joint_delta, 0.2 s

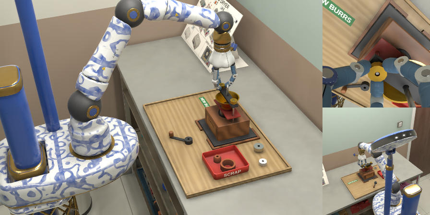R joints -22 32 -24 83 14 68 78, 570 56 185, 0 1 -100, 14 -99 -1, 18, tips 0 -16 146, 17 8 146, -14 9 146. Torso joints 574. Base. Camera -11 -1308 1115, 20 80 -57, 96 -28 -6

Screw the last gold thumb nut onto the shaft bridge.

R482504473500515502619485t500515492i481492489m517487489 B500500500
